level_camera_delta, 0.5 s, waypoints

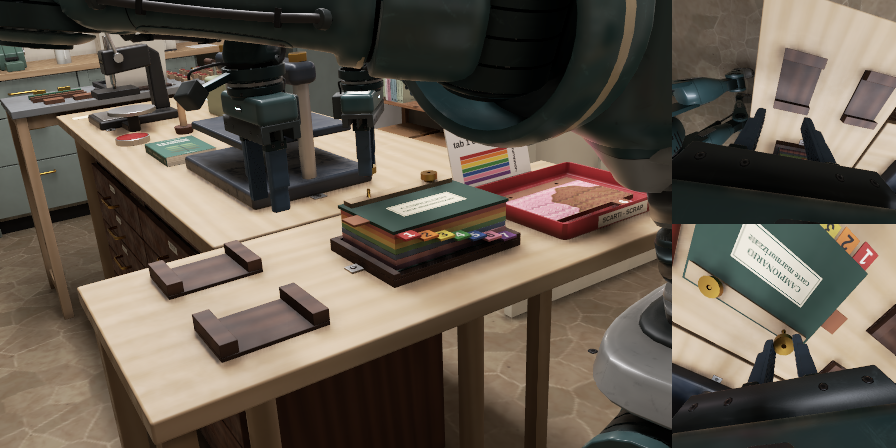R 26 285 1021, -1 100 2, -21 1 -98, 25. L -98 238 757, 0 100 0, -51 0 86, 50. Base. Camera 423, -3 35 94, 100 8 0

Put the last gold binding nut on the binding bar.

R499520500500500500491 L500500500 B500500500
